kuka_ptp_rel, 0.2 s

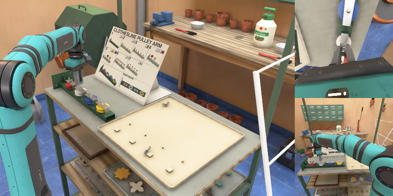R joints -49 -3 101 0 81 -67, 435 426 94, 0 0 -100, -90 -43 0, 16. Camera -21 -685 667, 53 69 -49, 80 -61 2

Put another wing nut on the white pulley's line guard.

PTP_REL {A1 -0.06, A2 0.00, A3 0.38, A4 0.01, A5 -0.31, A6 0.57}
GRIP(7.3)
